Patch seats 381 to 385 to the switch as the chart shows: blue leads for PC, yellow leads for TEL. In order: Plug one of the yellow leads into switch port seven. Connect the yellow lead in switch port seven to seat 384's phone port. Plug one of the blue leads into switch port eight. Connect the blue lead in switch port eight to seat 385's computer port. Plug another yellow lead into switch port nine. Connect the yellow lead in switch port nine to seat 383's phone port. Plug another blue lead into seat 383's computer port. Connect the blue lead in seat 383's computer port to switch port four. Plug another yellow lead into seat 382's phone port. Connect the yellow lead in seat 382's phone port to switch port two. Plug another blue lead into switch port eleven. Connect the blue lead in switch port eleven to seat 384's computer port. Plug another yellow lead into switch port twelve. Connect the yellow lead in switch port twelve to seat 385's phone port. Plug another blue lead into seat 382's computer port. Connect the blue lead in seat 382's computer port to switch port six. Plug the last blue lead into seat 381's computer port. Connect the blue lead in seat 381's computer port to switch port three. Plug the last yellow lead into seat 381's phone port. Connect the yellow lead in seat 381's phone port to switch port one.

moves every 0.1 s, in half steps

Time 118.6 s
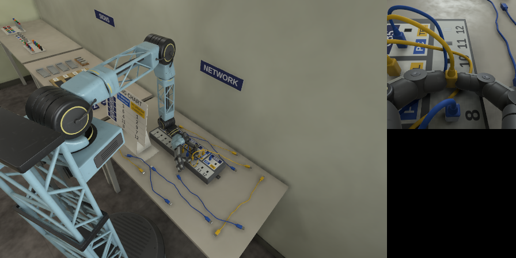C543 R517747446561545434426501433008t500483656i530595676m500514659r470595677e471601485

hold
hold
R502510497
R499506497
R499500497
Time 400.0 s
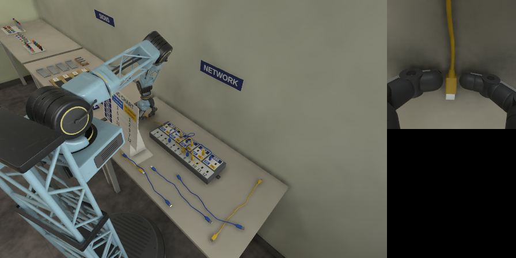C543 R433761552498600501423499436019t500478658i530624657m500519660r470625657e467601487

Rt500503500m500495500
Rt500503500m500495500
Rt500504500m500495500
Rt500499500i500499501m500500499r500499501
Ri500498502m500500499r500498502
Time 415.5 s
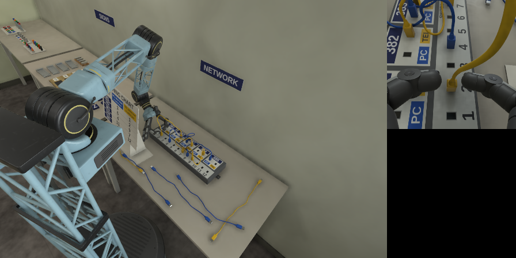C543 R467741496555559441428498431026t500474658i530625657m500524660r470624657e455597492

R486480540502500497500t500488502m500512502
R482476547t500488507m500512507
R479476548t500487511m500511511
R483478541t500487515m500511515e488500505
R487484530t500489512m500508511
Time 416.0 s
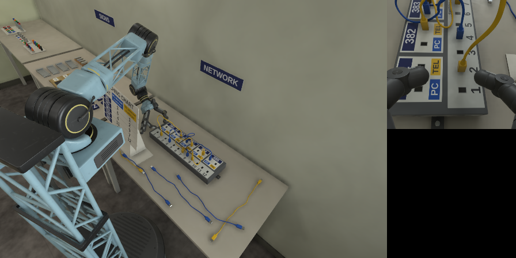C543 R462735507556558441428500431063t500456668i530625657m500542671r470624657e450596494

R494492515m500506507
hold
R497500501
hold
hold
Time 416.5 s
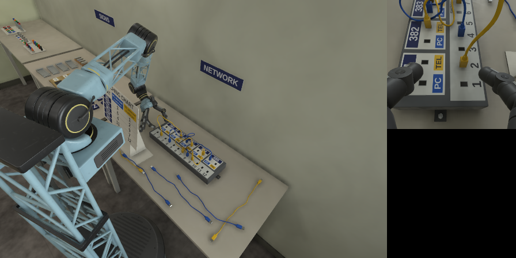C543 R461734509556558441428500431076t500449676i530625657m500548678r470624657e450596494

R501500498
R504492498504504498500m500497498
R510476494511512490500t500504497m500493492
R519458491518522481500t500507492m500490488
R527444486524532475500t500510487m500490484
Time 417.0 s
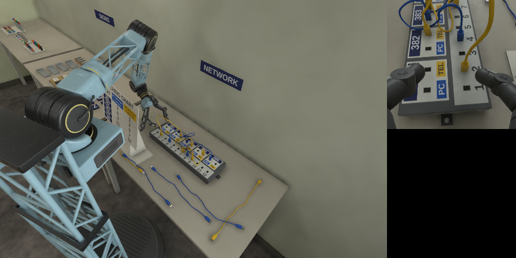C543 R463729508556559441423510437064t500453673i530625657m500541671r470624657e450591493

R530436480527536469500t500511485m500491489
R529434478528538468500t500511489m500491494e515432479
R526434476528540468500m500490498
R527436474528540468500t500505497m500494499
R527436474526540467500t500503499m500495500
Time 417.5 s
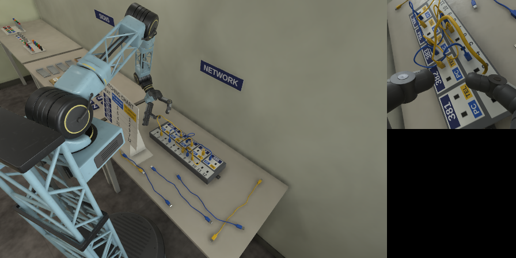C543 R471712502552559438415546474036t500468657i530625657m500527660r470624657e453572488

R524438470526540467500t500503501
R523440469526540467500t500505501
R524440467525540468500t500501500i500499501m500495498r500499501
R522440466524542467500t500501500i500500499m500499500r500501500
R518444464524542467500i500500499
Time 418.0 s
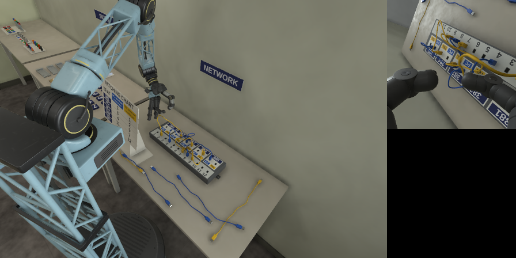C543 R477696494546560435432571517028t500471657i530624658m500522659r470625657e452555481

R518448462524542467500t500504499i500497502m500495498r500497503e499446469
R515452458524542467500t500503500i500501499m500501500r500499501e502448469
R515458455523544469500t500502500i500501500r500501499
R512464456521544468500i500502499
R510470455520544470500
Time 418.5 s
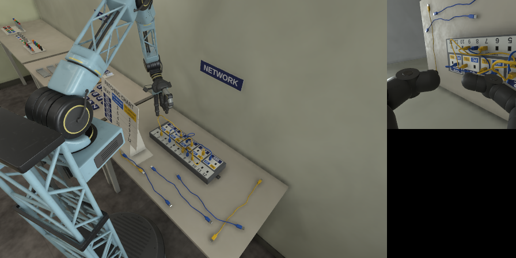C543 R480685483538562431469578554026t500474657i530625656m500523660r470623658e451541473

R507476453520544470500
R507482448519546472500r500502498
R505490447518548473500
R504496449518550473500
R501500450518550473500
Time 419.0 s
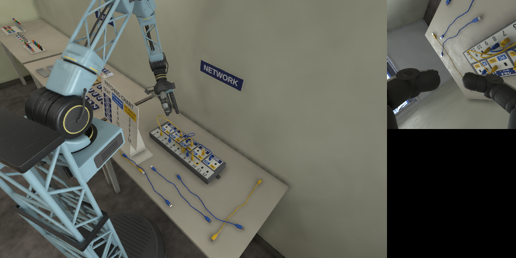C543 R482681469525566429517569570027t500474657i530625657m500524660r470623659e450532467

R499506451517548475500
R498512452517548475500
R498516452515550474500e515488483
R498522452514552476500e519492483
R500526452513552478500
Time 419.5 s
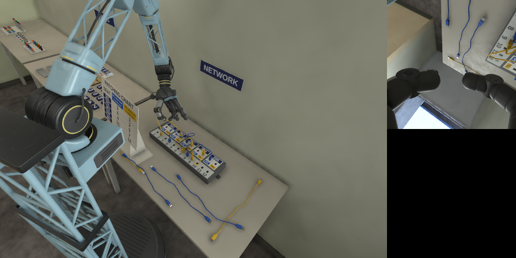C543 R481684457510572431563549560027t500474657i530625657m500524660r470623659e452529462

R499530453513552478500
R500534456511550477500
R500538456511550477500
R504542458511552477500
R506544457511552477500
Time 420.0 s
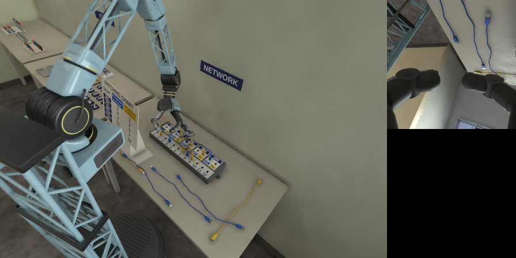C543 R480694445495578438593527526027t500474657i530625657m500524660r470623659e457530461

R511546458511552474500
R511546458509552473500
R513546459508550475500
R516544461508550475500
R518542462509550473500
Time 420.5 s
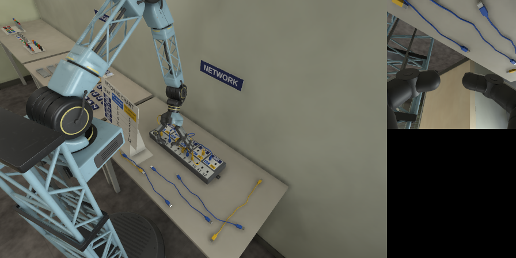C543 R483707434487585448598503481027t500474657i530625657m500524660r470623659e463536463

R518542462509552473500e534520494
R518540464508552475500e537520492
R520540465508552475500e535520492
R519540467508550475500e535524492
R518540464506550474500e539524488
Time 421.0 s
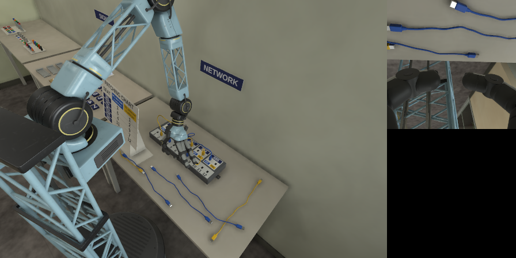C543 R488718425487591461577485438027t500474657i530625657m500524660r470623659e472542461

R519540467507552476500e544526484
R518540469507554476500e550526478
R514540471509554477500e554526471
R511542474508552479500e559526463
R510542478508554482500e564526454
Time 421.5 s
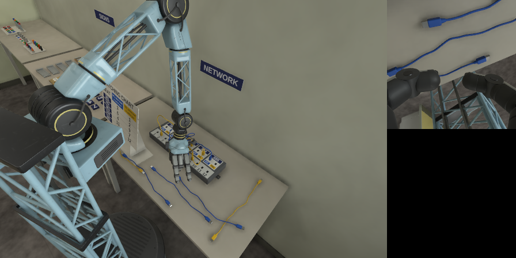C543 R492729417490595472534477409027t500474657i530625657m500524660r470623659e485549455

R509542484510554483500e570524444
R508540491512554484500
R502538497513556486500
R502536504512556488500
R504532509512556491500
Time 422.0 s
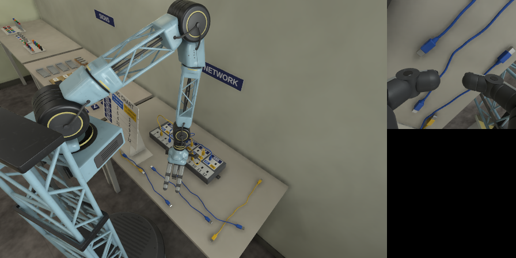C543 R494740416492599485482484403027t500474657i530625657m500524660r470623659e503556438

R507530508512556491500
R512524507512556491500
R515522506512556491500e556528396
R517520507510556492500e551528398
R518520506508552493500e543530402
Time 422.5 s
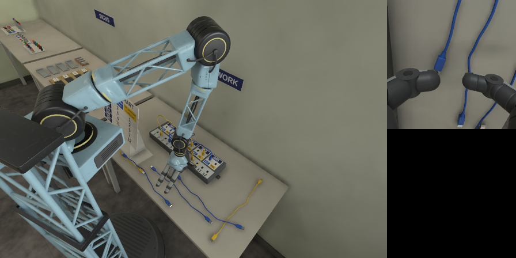C543 R497746418496600497435496424027t500474657i530625657m500524660r470623659e518563413

R515520502507542495500e534532418
R512516500505528496500e524524442
hold
hold
hold
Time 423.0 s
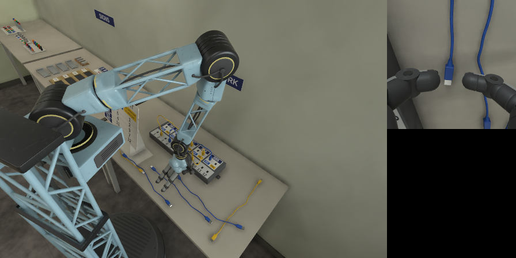C543 R499750419499600501420500441027t500474657i530625657m500524660r470623659e524568402

R497514505500504500500
R496530511500506500500
R496544511500508500500
R498548508500508500500
R498540503
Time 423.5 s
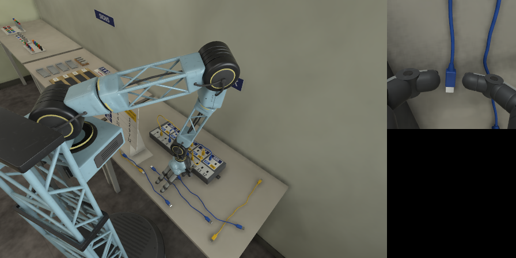C543 R498758421499600501416499445027t500474657i530625657m500524660r470623659e526577402

R501524503
R499510502
hold
Rt500500501
Rm500501501
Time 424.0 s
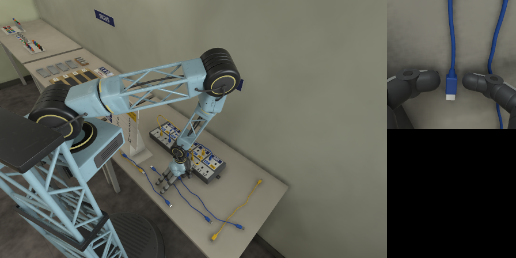C543 R499761421499600501416500445026t500474657i530625657m500524659r470623659e527581401

R498502499t500501501m500499501r500502498
Rt500504501m500496501
hold
R500502500t500504500m500496500
Rt500503500m500496500
Rt500503500m500496500
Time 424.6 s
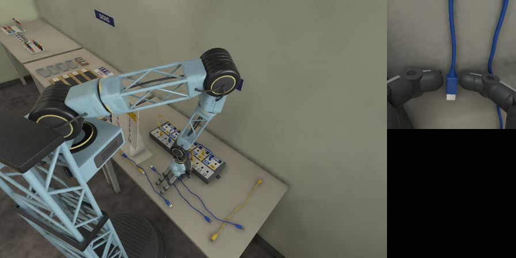C543 R499761421499600501416500445018t500478657i530625657m500519659r470622660e527581401

Rm500496501
Rt500503501m500496501
Rt500503501m500496501
R499502497t500499500i500499501m500500499r500502498
Ri500498501
Ri500498502m500500499r500501499
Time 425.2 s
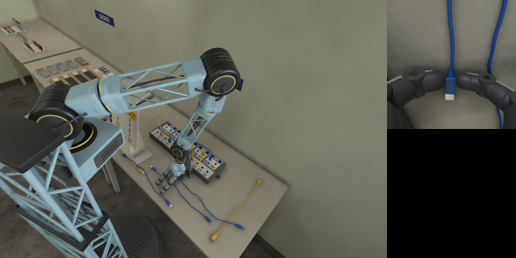C543 R499761421499600501416500445013t500480657i530624658m500516659r470621660e527581401

hold
Ri500498502
Ri500499501
R500500500
Rt500500501
hold
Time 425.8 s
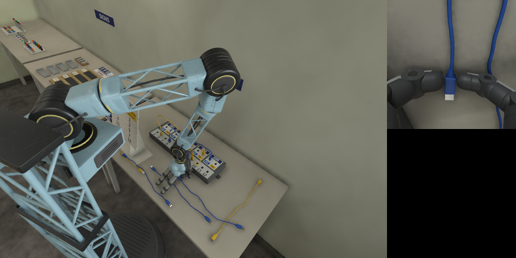C543 R499761421499600501416499445013t500479657i530623659m500516659r470621661e527581401

hold
R499500502506500506500
R499500502512500512500m500499500
R501500498519500518500
R501500498526500522500r500502498
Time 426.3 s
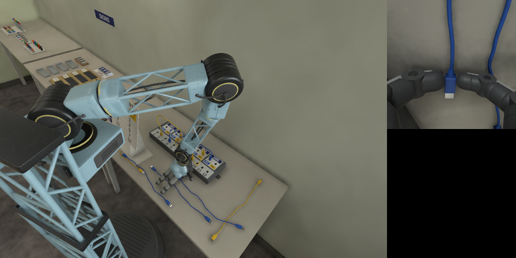C543 R498760421489599511416497445013t500480657i530622659m500516660r470620661e529581392

R501502498532500528500
R499502497535502532500
R501504498536502533500
R500504500535502532500
R498504499531502527500
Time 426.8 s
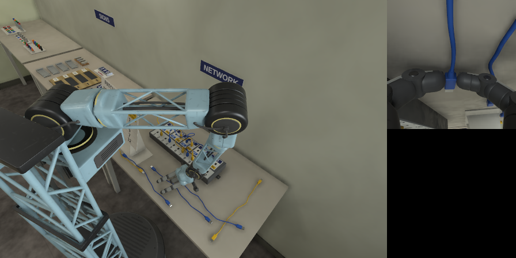C543 R498760422465585539417491445012t500480657i530623658m500516660r470619662e531588365

R497506501523502520500
R497506501514502513500
hold
hold
R496482502t500500501m500497499e496484486
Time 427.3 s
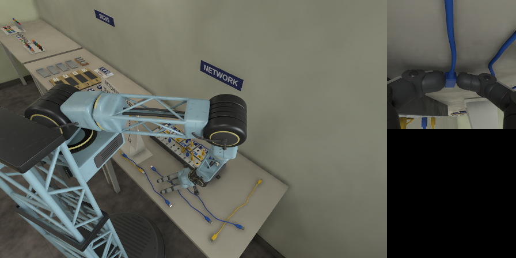C543 R498759422459579545418489444013t500480657i530623658m500516660r470618662e531593358

R497456501499500497500t500505499i500497503m500489495r500502498
R496436495487496486500t500511494i500494505m500481489r500499501
R494430490477490472500t500512494i500491507r500495504
R493430492470488464500t500512493i500492506m500481488r500494504
R496434486468488460500t500513493i500492506m500479487r500494504
